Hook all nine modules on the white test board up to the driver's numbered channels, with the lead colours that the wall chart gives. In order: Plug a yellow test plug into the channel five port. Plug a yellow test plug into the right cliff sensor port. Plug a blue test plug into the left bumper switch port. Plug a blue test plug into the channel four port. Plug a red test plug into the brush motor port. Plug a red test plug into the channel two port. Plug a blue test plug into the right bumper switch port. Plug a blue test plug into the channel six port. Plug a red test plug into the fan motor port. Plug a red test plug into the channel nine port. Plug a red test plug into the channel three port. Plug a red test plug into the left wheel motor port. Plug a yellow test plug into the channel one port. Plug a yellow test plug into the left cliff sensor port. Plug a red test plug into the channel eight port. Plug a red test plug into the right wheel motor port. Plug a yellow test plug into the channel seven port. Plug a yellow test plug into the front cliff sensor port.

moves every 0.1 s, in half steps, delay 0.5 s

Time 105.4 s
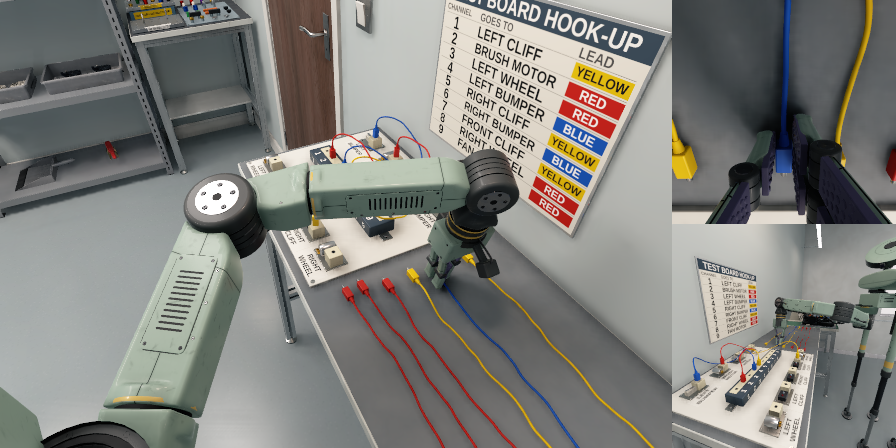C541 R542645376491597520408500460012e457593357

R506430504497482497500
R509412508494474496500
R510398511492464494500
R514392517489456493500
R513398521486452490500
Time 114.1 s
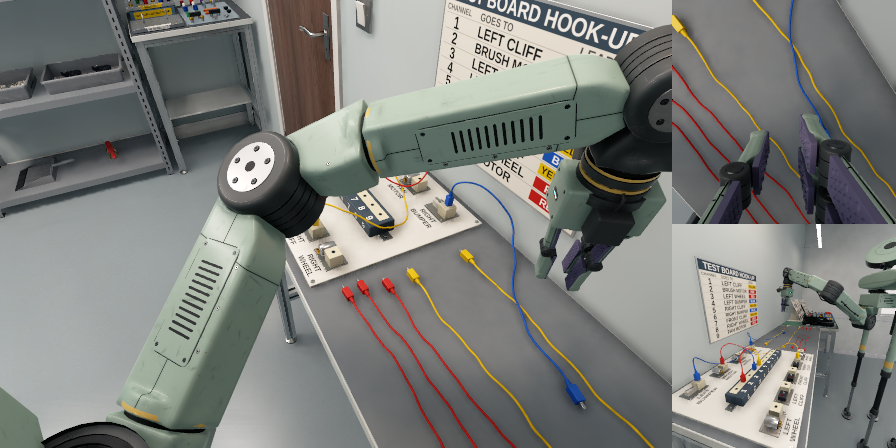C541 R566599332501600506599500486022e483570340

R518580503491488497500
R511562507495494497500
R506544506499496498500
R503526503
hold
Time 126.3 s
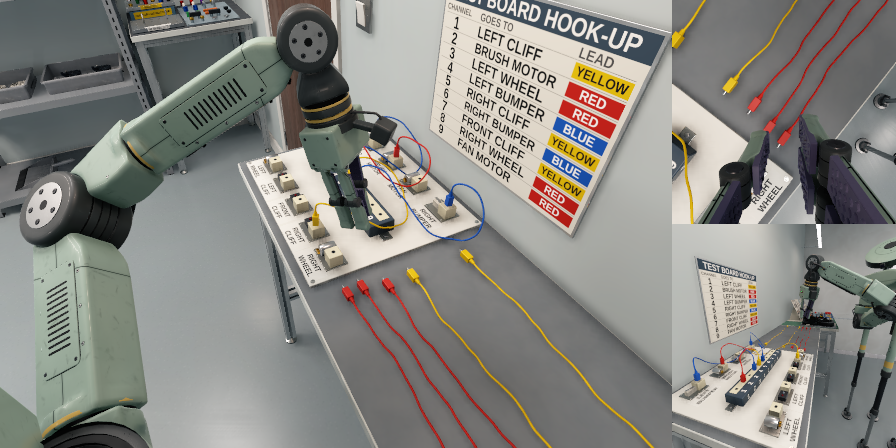C541 R505599364516598490446500416022e418581349

R534590521521532514500
R528592527515524508500
R519580527508514504500
R511560522503506501500
R509544516502504499500
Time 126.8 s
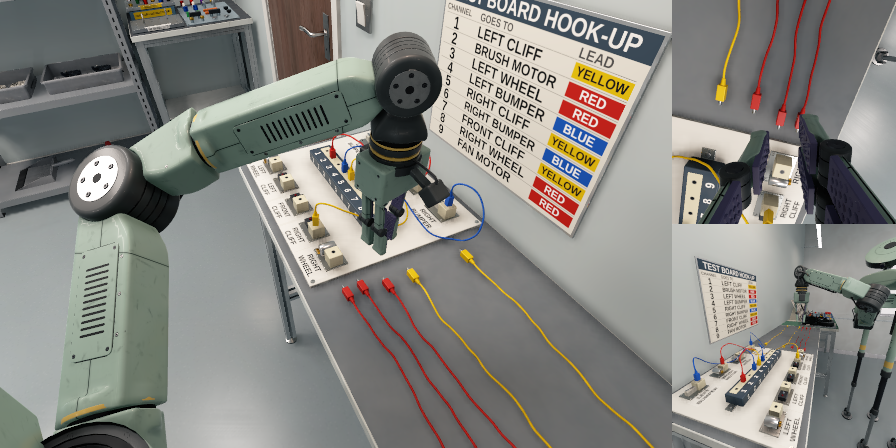C541 R514610362492599511418500442022e433577351

R506528511
R502512506
hold
hold
hold
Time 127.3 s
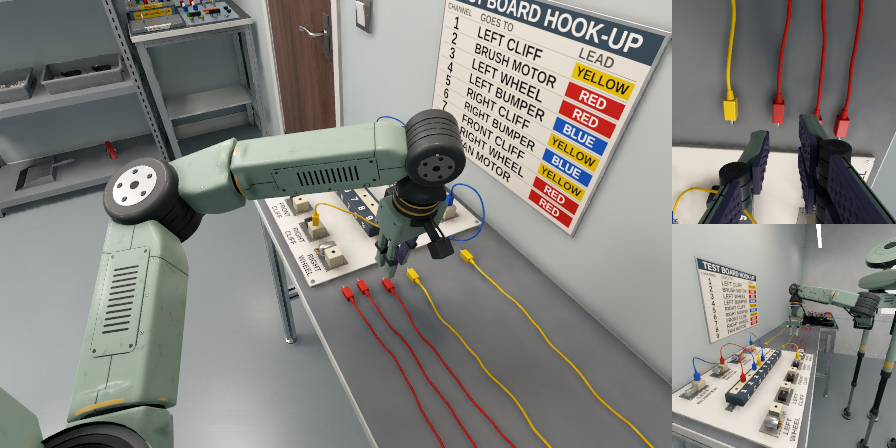C541 R519629368489597519412499453022e436585355

R500516500500502500500
R501534497500504500500
R501550497500504500500
R501556497
R499548498
R500538500
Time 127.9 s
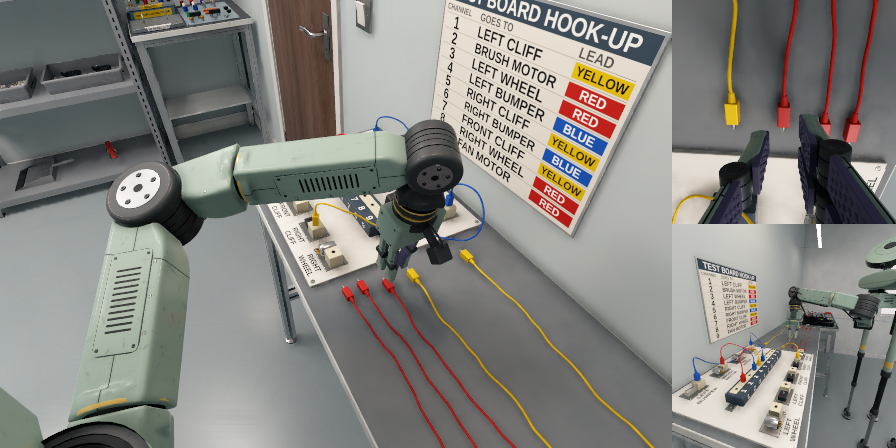C541 R519630369490597520411500454022e436585355

R500524500
R500514500
hold
R500502500
hold
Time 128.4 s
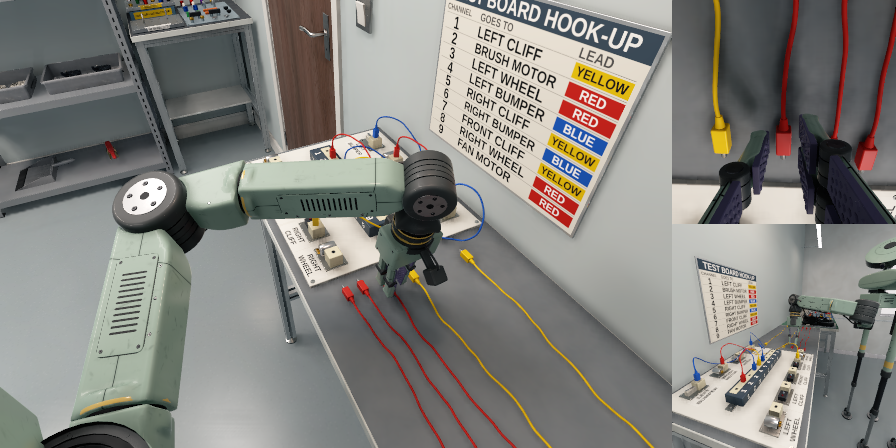C541 R519642368490597520410500456022e435591357

hold
R500500500500502500478
hold
hold
hold
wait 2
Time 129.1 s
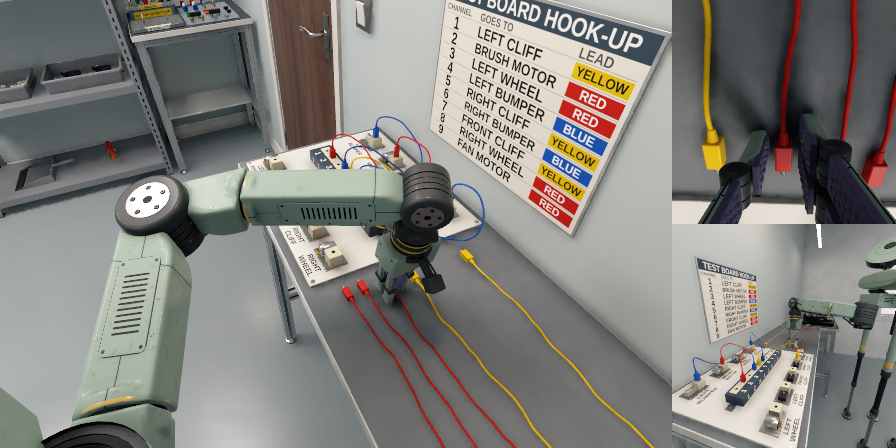C541 R519645368490597520410500456022e435592357

hold
hold
R500492500500496500500
R503476501497492499500
R505456503497488499500
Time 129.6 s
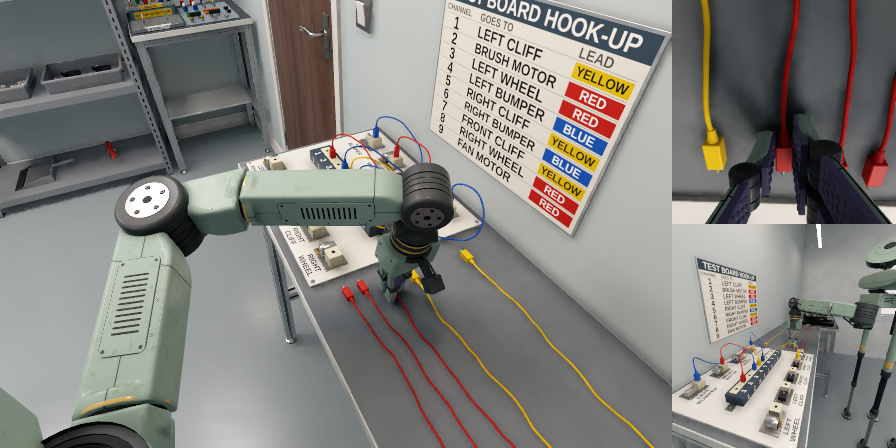C541 R519645368490597520410500456013e435592357

R506438506497482499500
R507420510495472497500
R511406515492460496500
R515406520491454492500
R515408527491450490500
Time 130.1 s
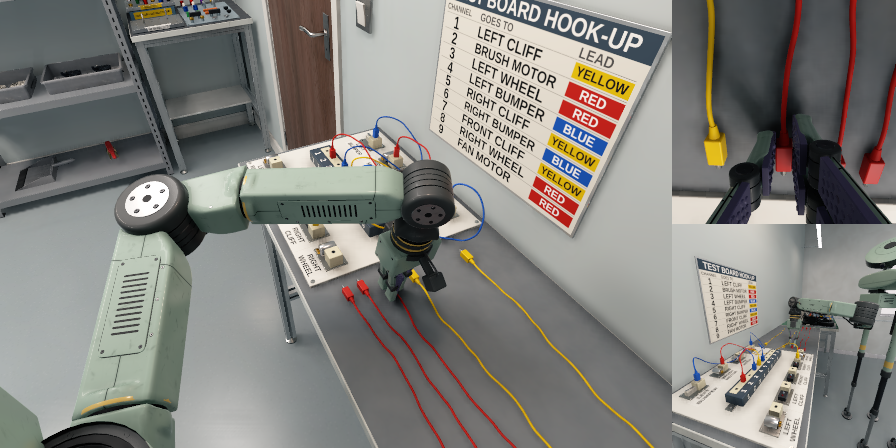C541 R519642369490598519412500453012e436590356

R514422529490448489500
R512432532492446488500
R511444534493446485500
R510448539494446481500
R508454546495446477500
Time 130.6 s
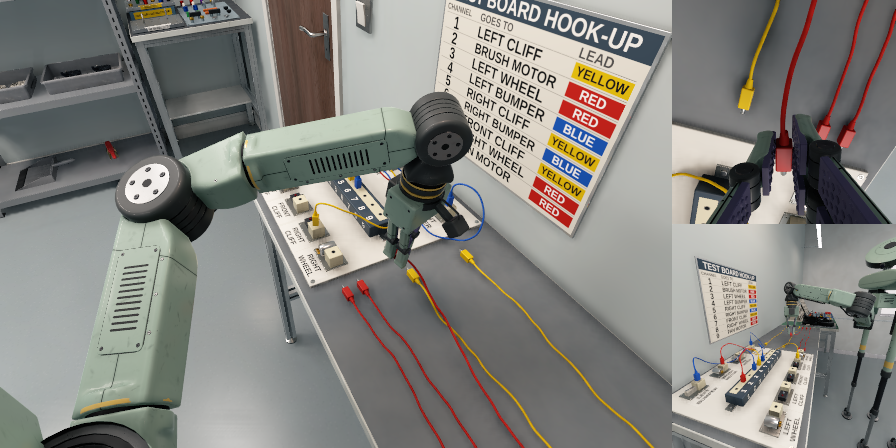C541 R522620372490599510431500428012e442580354

R508458552496448474500
R508464556496450470500
R508468558500454466500
R506472563503456463500
R506476565506458460500
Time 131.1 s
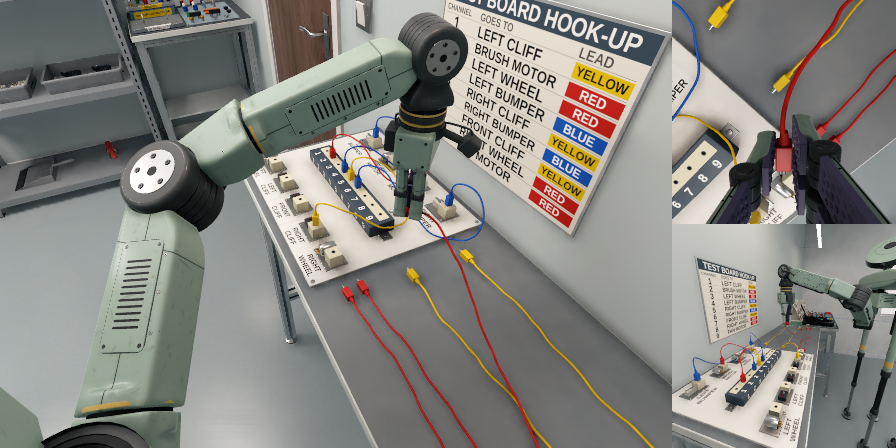C541 R525604381502600499472500404012e445576352

R507480567507460458500
R505486568511462456500
R505490568516466457500
R507494567520468458500
R509496566522468457500
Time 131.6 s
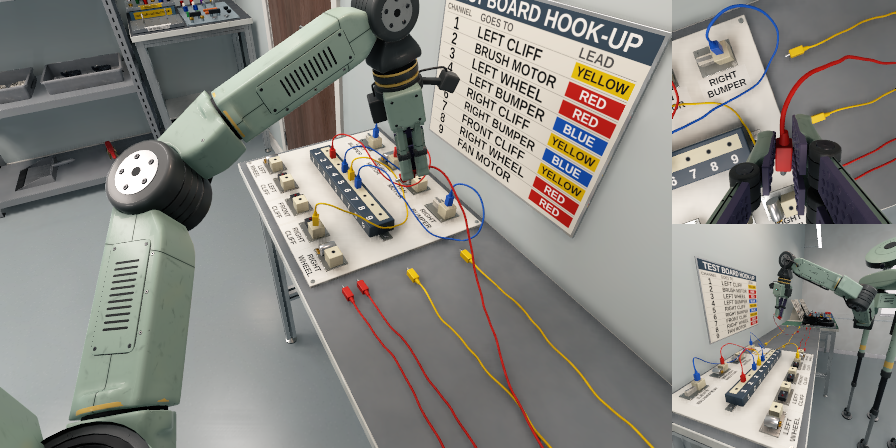C541 R527596394526596503510500401012e440576352

R507502567524468457500
R506508565526468458500
R509516560529470461500
R510532558531474460500e460564500
R510554551532480462500e468590504
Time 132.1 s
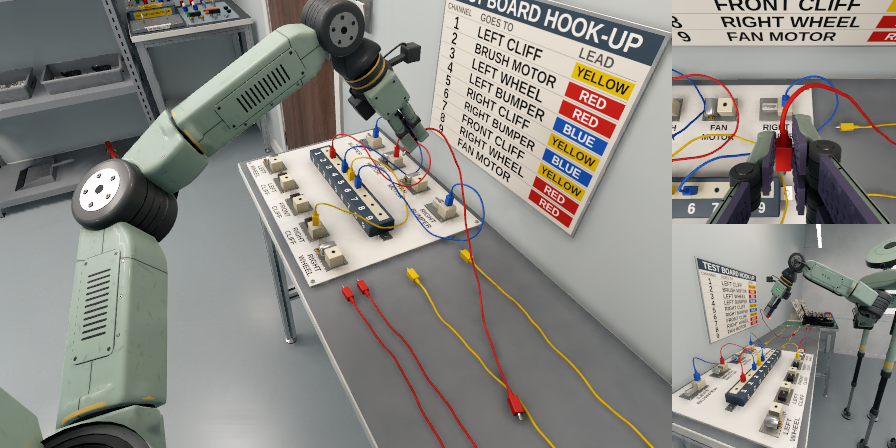C541 R529592414557577529545500411012e424586352

R508586539529486467500
R508614525524494477500
R512624517517500486500
R520612517e516600499
R528586522e529556505
